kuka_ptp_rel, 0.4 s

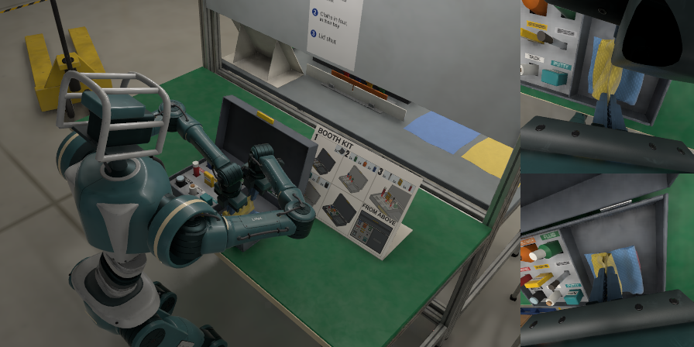R joints 76 26 -83 93 -97 81 68, 469 -43 899, -1 19 -98, -4 -98 -19, 3. L joints 90 1 -102 99 -100 90 -83, 371 -38 896, 17 19 -97, -2 -98 -19, 3. Torso joints 391. Base. Camera -455 -930 2094, 56 52 -65, 68 -73 1

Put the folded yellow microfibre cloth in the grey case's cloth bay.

R: PTP_REL {A1 -4.28, A2 6.59, A3 1.35, A4 2.70, A5 0.39, A6 -6.10, A7 -4.93}
R: GRIP(4.0)
L: PTP_REL {A1 -1.87, A2 -8.51, A3 -2.68, A4 -9.54, A5 0.67, A6 2.71, A7 -1.43}
L: GRIP(3.9)
